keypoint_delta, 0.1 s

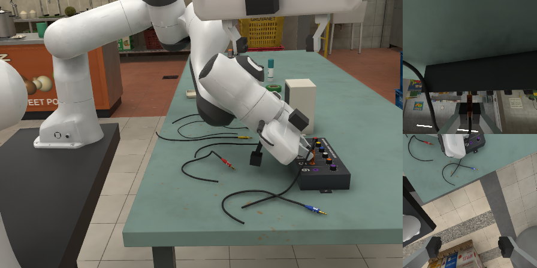R 91 71 496, 10 99 10, 90 -5 -44, 80. L 214 344 756, 74 65 -19, 28 -3 96, 6. Camera 407, -1 36 93, 100 4 0

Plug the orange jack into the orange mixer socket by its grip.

R500500500 L500511500498501494502500506
